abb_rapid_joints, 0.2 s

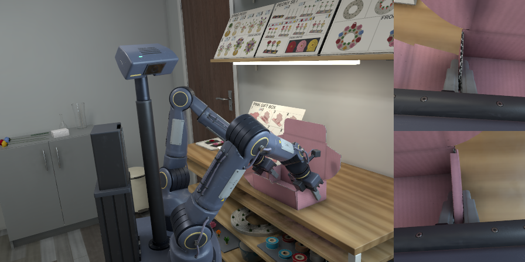R joints -2 28 23 102 -55 36 39, 546 -79 29, 52 15 -84, 30 -96 1, 10. L joints -58 23 -40 120 -72 30 94, 492 155 33, 66 21 -73, 29 -96 0, 3. Torso joints 319. Base. Camera -62 -1096 579, 18 96 -24, 98 -20 -8
T_ROB_R: MoveAbsJ [-2.4,28.0,22.9,102.2,-54.6,36.4,38.6], vmax, fine, tool0;
T_ROB_R: g_MoveTo 9.7;
T_ROB_L: MoveAbsJ [-57.7,22.8,-39.8,120.2,-71.7,29.7,94.3], vmax, fine, tool0;
T_ROB_L: g_MoveTo 2.6;
Set_torso [318.9];
Set_base [0.0,0.0,0.0];

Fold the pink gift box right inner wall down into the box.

T_ROB_R: MoveAbsJ [-2.3,29.5,22.5,102.6,-55.0,35.1,39.1], vmax, fine, tool0;
T_ROB_R: g_MoveTo 8.4;
T_ROB_L: MoveAbsJ [-58.2,23.2,-40.2,120.4,-73.1,29.1,95.7], vmax, fine, tool0;
T_ROB_L: g_MoveTo 17.6;
Set_torso [317.8];
Set_base [0.0,-0.1,0.0];
